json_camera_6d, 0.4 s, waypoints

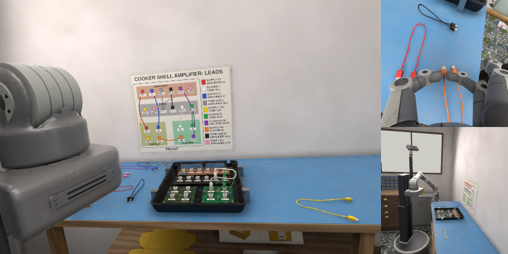R -431 274 858, 72 68 12, 11 6 -99, 5, tips 0 -16 158, 30 97 175, 0 12 160, -30 100 174. Base. Camera 437, -8 -98 -19
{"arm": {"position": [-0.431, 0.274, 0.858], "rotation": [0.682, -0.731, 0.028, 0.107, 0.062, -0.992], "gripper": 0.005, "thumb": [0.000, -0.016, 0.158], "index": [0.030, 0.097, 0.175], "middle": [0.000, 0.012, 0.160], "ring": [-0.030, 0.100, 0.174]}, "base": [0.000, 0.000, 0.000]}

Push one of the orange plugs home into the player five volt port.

{"arm": {"position": [-0.430, 0.272, 0.858], "rotation": [0.682, -0.731, 0.024, 0.101, 0.062, -0.993], "gripper": 0.000, "thumb": [0.000, -0.012, 0.156], "index": [0.030, 0.101, 0.173], "middle": [0.000, 0.007, 0.158], "ring": [-0.030, 0.101, 0.173]}, "base": [0.000, 0.000, 0.000]}
